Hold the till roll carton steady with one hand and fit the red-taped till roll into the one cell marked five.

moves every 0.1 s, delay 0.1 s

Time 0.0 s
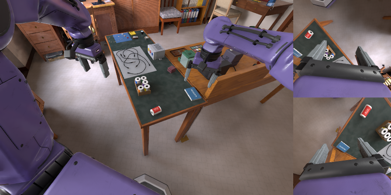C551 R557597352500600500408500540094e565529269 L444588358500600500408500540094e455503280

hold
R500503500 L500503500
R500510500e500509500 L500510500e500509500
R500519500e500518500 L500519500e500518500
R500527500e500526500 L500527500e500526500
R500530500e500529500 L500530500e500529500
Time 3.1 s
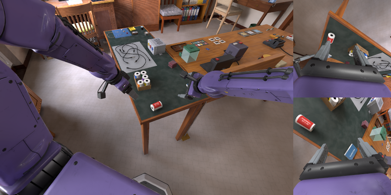C551 R546613361479570568536440572094e571520260 L481614349538590520436510576069e451503281

R491514507509527538500 L535529493511511491495
R492514507508526540500e569567507 L534530494512511491500
R493514506506524541500e560575505 L533530495512510492500
R492513506505522540500 L530530497511509492500
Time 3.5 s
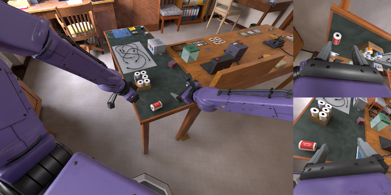C551 R542618363476554581576458550094e592535263 L492624347549584525447506584064e434508294

R493513506504520539500 L526529499510507493500
R495511505503516532500 L520524501507504495500
R498508504502512524500 L514518502505502497500
R499504502502507515500 L508511502
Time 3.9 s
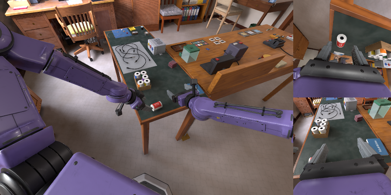C551 R540622364475541588595491531094e605557264 L501633346556578528453501589064e416528310

R499502500501503508500 L504505501
L502502500501500499500
hold
L500500500
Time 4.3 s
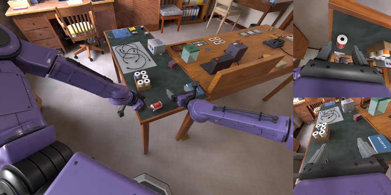C551 R540623365475538589596500527094e607564263 L502635346557577530454500589064e413533314

hold
L500500500
L502504501
L504509502500500500486
L507516504
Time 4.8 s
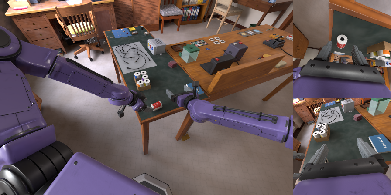C551 R540623365475537589596500527094e608565263 L502635346557577530454500589064e413534314

L510522505
L511525505
L510524505
L508519504
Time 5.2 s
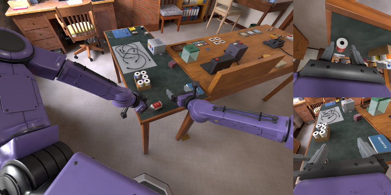C551 R540623365475537589596500527094e608565263 L505641348557577530454500589050e414540319

L505514503
L503508502
hold
hold
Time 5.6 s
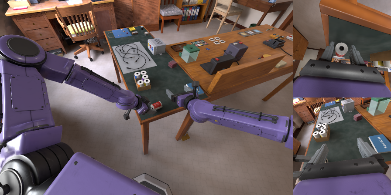C551 R540623365475537589596500527094e608565263 L507646349557577530454500589050e416546322

hold
hold
L500500500500500500477
hold
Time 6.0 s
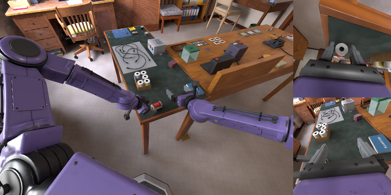C551 R540623365475537589596500527094e608565263 L507646349557577530454500589047e416546322

hold
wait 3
L500495500e498498498
L500490501502502501500
L499479503507506504500
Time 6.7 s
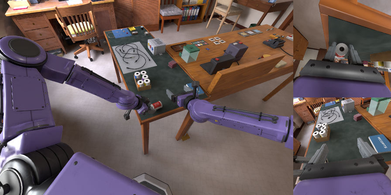C551 R540623365475537589596500527094e608565263 L507646349557577530454500589039e416546322

L498470505513512507500
L496462511519518511500
L494459518524523514500
L491459525527526517500
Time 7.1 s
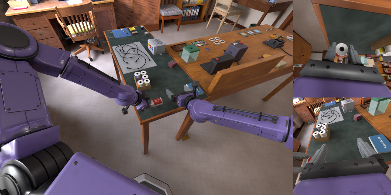C551 R540623365475537589596500527094e608565263 L507637351556576533467484593039e418537318

R499500500 L489462531529528518500
R493502502 L487466536530528520500
R485505504 L486471539529528521500
R471511508 L485475540529528522500
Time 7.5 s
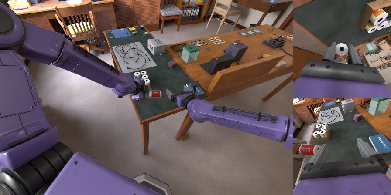C551 R539623365475537589596500527094e607565264 L503625361552575540501452588039e425523310

R458516511 L485479541528528522500
R447521515 L485482541528528523500
R440523517 L484484541527527523500
R437525520 L484487540527527524500
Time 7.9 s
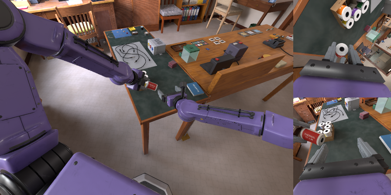C551 R526628369475538589596500527094e599568271 L499619373548574548539433563039e431517306

R436525521 L485489539526527525500
R440525523 L486492537525526525500
R446523524 L487494535523524525500
R458519522 L490496528519519521500
